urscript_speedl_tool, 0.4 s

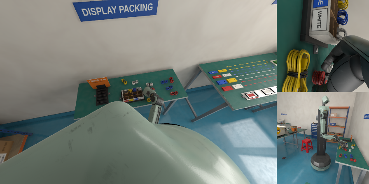R 122 792 482, 39 72 57, -82 0 57, 25, tips 20 26 149, 19 87 150, 8 52 86, -14 49 78. Base. Head 56 59. Camera 1597, 0 85 52, 100 0 0

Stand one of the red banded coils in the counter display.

speedl(in_tool([-0.065, 0.000, -0.020, 0.05, 0.64, -0.02]), a=5)
rq_move(200)
set_thumb([0.000, 0.000, 0.000])
set_index([0.000, 0.000, 0.000])
set_middle([0.000, 0.001, 0.008])
set_ring([0.000, 0.000, 0.003])
set_base([0.000, 0.000, 0.000])
set_head([0.00, 0.00])
